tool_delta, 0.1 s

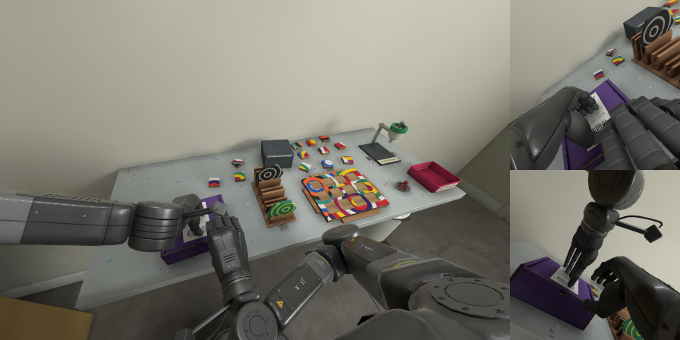R -91 448 235, -27 67 69, -24 -74 63, 40, tips 15 19 124, 21 74 125, 4 74 125, -13 75 121, -28 77 109. L -148 470 284, 11 99 7, 23 4 -97, 43, tips 15 -18 125, 21 -76 125, 4 -76 125, -13 -76 122, -27 -78 109. Base. Camera 546, 1 69 73, 100 -1 0

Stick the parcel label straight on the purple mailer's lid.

R501500500500500500499t500500500i500499500m500500500r500500500l500500500 L498500507500500500501t499500500i500501500m500500499r500500500l500500500 B500500500
